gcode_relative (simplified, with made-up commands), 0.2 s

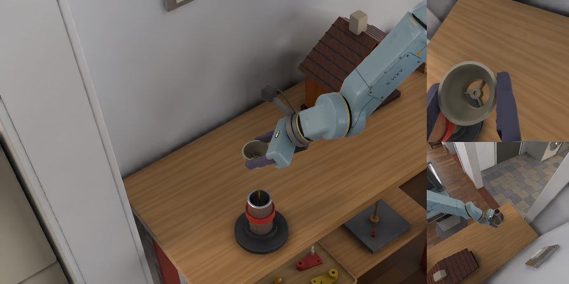R 582 390 146, 65 48 -59, 60 -80 0, 56. Camera -135 897 1080, 60 -34 -72, -56 -82 -9

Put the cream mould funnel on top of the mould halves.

G91 G1 X-31.7 Y22.5 Z22.8 A0.0 B0.0 C0.0 S50.3
